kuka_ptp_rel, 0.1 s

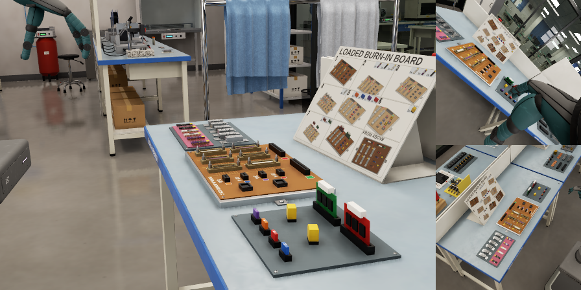R joints 69 0 13 92 33 69 -63, 356 -277 1117, 0 0 -100, 100 0 0, 81, tips 13 -10 103, 18 89 104, 3 90 105. Torso joints 499. Base. Camera 526 -1174 1185, 11 96 -26, 99 -12 -3

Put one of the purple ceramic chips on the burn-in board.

PTP_REL {A1 0.04, A2 -0.12, A3 -0.03, A4 0.75, A5 0.18, A6 -0.48, A7 -0.43}
SET_torso({t1 -9.2})
